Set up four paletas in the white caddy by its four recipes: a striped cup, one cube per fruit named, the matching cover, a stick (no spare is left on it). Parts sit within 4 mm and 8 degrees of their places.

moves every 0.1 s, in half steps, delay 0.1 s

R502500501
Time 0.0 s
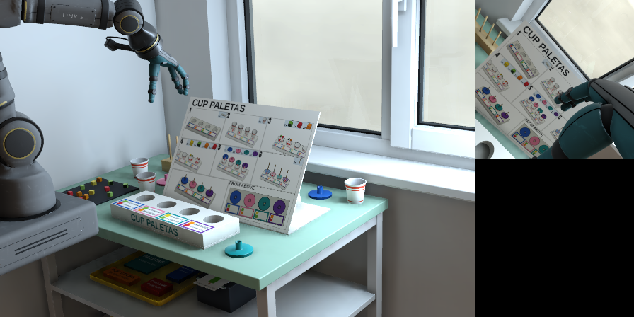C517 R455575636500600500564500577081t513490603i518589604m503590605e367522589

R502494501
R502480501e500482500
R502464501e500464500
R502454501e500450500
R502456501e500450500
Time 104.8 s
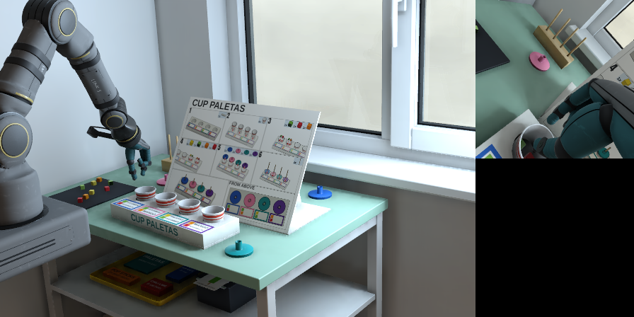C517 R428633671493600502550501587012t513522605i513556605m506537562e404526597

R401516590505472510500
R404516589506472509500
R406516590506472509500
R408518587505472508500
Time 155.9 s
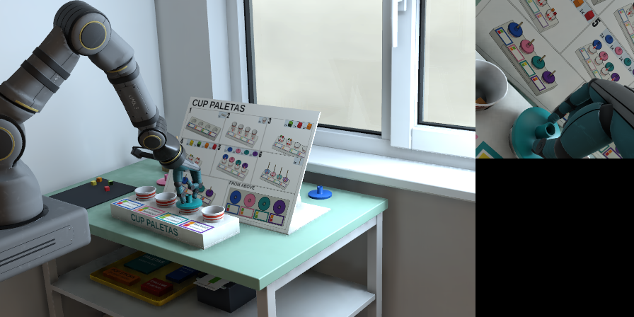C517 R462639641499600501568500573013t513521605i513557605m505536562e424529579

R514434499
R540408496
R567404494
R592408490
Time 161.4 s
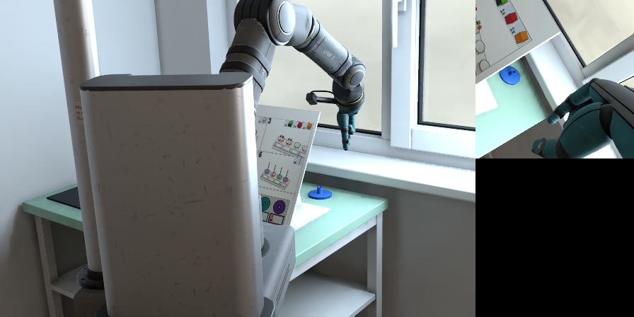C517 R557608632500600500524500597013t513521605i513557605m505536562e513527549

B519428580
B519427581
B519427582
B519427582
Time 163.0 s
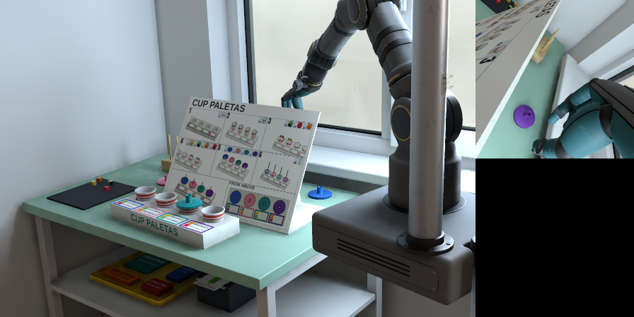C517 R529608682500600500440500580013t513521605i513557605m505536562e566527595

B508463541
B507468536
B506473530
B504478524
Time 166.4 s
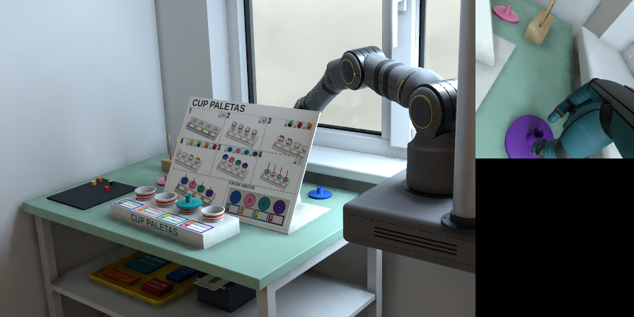C517 R515649710483598489447500585015t513520605i513559606m505536562e567565631

R497522498
hold
R500502500
hold
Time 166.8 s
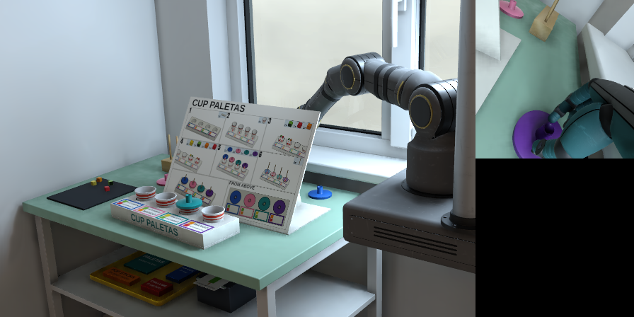C517 R515653709483598489446500584015t513520605i513559606m505536562e567568632

hold
Rt500507500i500494500
hold
Rt500507500i500494500
Rt500503499i500496499
Rt500506498i500494498
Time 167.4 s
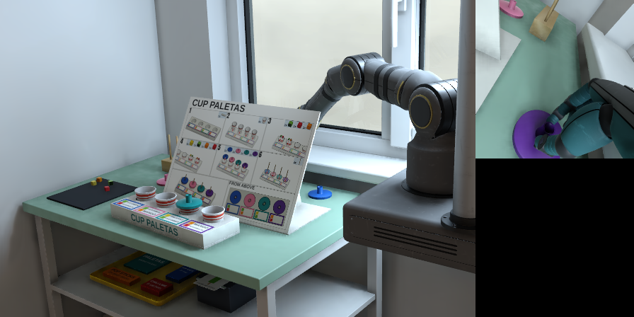C517 R515653709483598489446500584006t513526605i513554606m505536562e567568632

Rt500506498i501494498m500500498
Rm500500497
Ri501496499
Rm500500497
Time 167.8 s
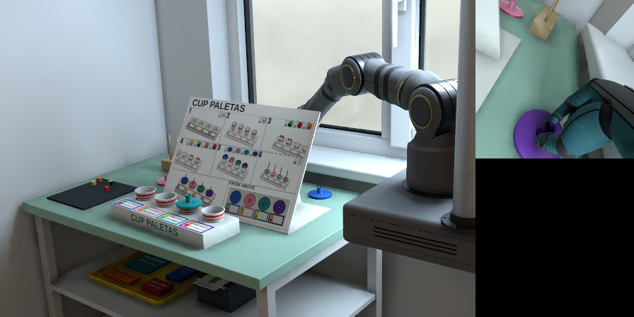C517 R515653709483598489446500584003t513528604i513552605m505537560e567568632

hold
hold
R500466500
R501432498
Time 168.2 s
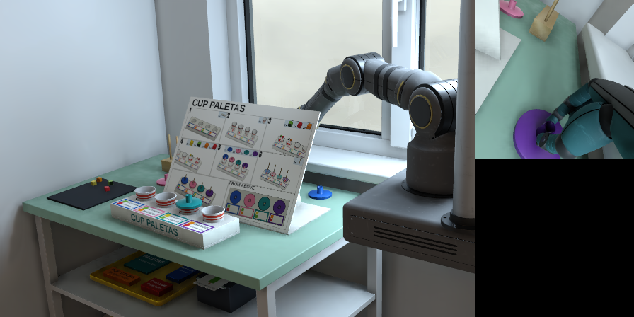C517 R515653709483598489446500584003t512528604i513552605m505537558e567568632

R504396498
R506380494
R508370495
R509366494
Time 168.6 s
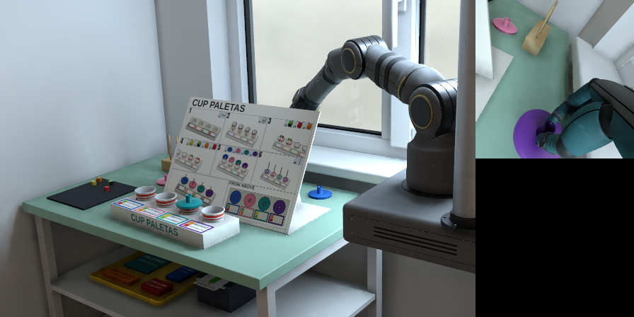C517 R515641709482598490446499584003t512528604i513552605m505537557e567557629

R509366494
R507366493
R506368490t502505499m500500499e500444462
R503370483e498448461
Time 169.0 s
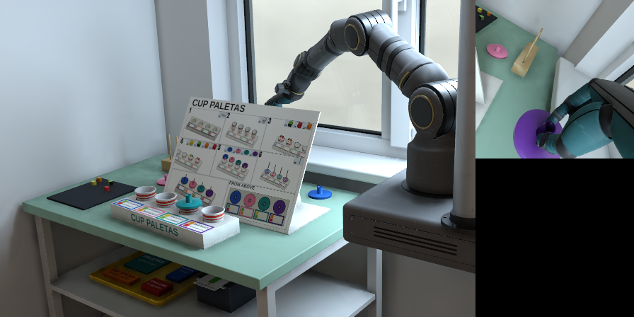C517 R517614708482598490446499584003t512528604i513552605m505537557e568543623

R497372475
R488376462498502499500
R475390442498506499500
R460406424498512499500
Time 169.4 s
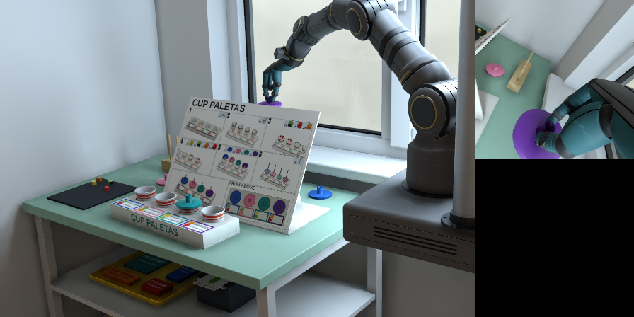C517 R516591704482598490447499585003t514528604i513552605m505537556e568534616

R446434408500518500500
R438458398500522500500
R432482392500524500500
R432500390498524499500
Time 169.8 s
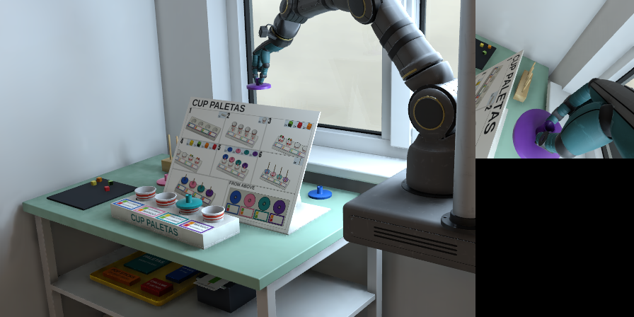C517 R508578688481598491455499589003t514528604i513552605m505537556e567524601

R432518390498524499500
R433530391498524499500
R440544392500526500500
R445556395500526500500
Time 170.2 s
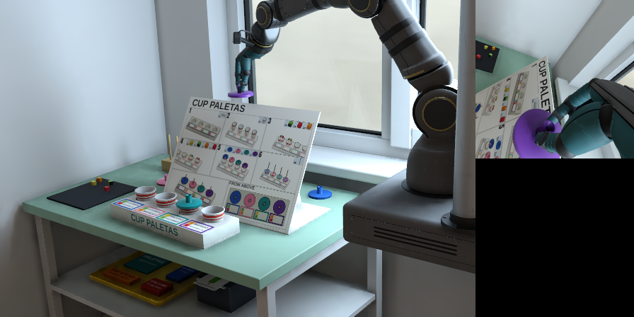C517 R496580669481598494469500595003t514528604i513552605m505537556e564520587

R450570401500526500500
R454578406498526499500
R460586409498526499500
R464592414500526500500e445546429
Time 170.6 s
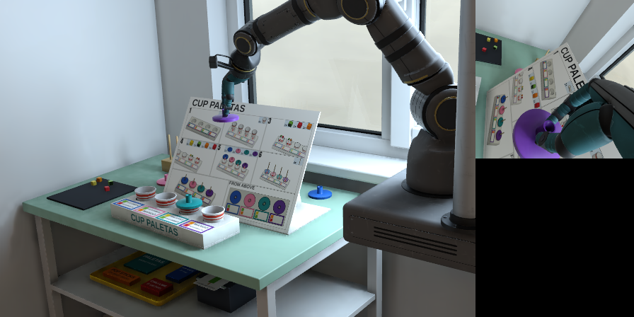C517 R487592651480598497484500599003t514528604i513552605m505537556e557522576

R468598419500524500500t499504499e444556430
R471602426500524500500
R474606435500518500500
R478606444499512502500
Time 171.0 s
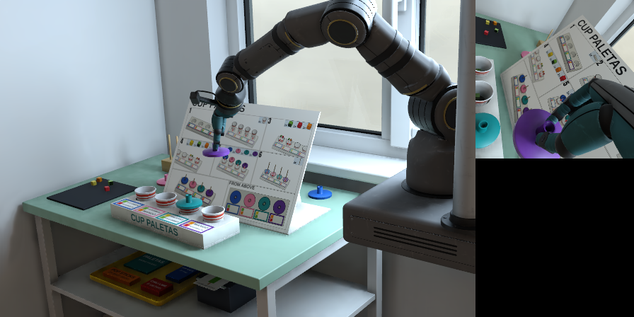C517 R480609636480598500500500600003t513528604i513552605m505537556e548531563

R486594461
R491576476
R497548489
hold
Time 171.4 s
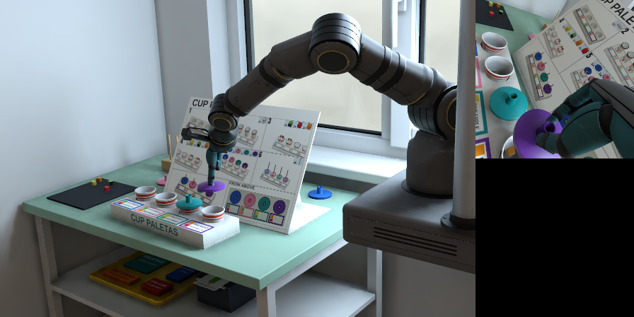C517 R477626628479598501505500600003t513528604i513552605m505537556e541541558

R502504501500500500500
hold
hold
Rt501505499
hold
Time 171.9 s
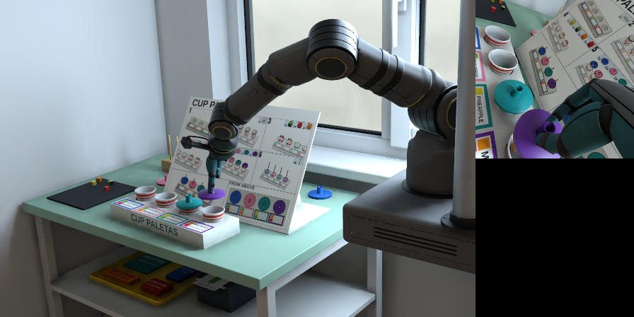C517 R477629627479598501505500600003t513528604i513552605m505537556e540543557

R501498503
hold
hold
R503516502
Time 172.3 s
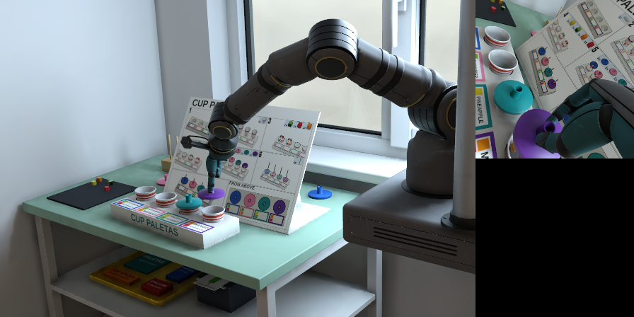C517 R477629627479598501505500600003t513528605i513552605m505537556e540543557

R503532502
R503544502
R502544501
R502538501
